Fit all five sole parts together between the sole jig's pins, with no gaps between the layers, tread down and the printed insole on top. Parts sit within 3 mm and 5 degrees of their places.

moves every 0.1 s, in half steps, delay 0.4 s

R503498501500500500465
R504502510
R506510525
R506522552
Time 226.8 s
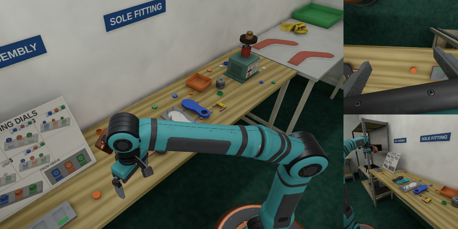C543 R469677357500600500447500415110

R510536581500502500500
R512548608
R513556624500504500500
R514560633
R513564638501504502500
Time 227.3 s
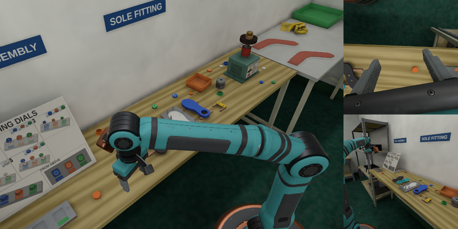C543 R469679361500600500447500415075

R512566639
R514566641501504502500
R514564639
R514564639
R513564640503504501500
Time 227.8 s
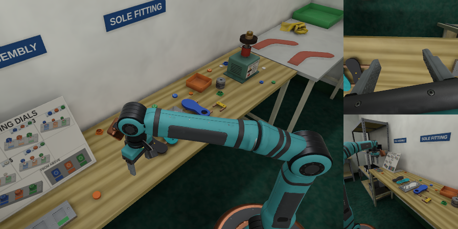C543 R471690384500600499446500416075

R514566640
R511566639503504501500
R513566639
R513564639500504500500
R514564639
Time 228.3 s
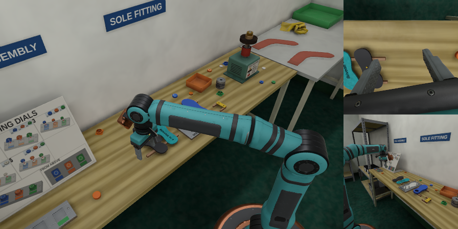C543 R473703410500600499444499417075

R511566631502504499500
R511566620
R509562592503502500500
R506556560
R505540531
